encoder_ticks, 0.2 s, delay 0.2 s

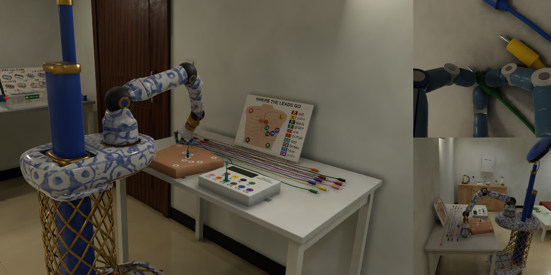R joints 10 69 29 83 16 31 76, 577 223 6, 0 57 -82, 2 -82 -57, 13, tips 0 -17 132, 13 5 132, -12 4 132. Torso joints 591. Base. Camera -717 -1221 614, 70 66 -28, 69 -72 3
2163,2830,2375,2993,2227,2406,2918,13,0,-17,132,13,5,132,-12,4,132,591,0,0,2048

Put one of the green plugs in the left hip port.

2168,2790,2379,3018,2235,2418,2928,0,0,-13,131,8,4,129,-8,5,130,590,0,0,2048
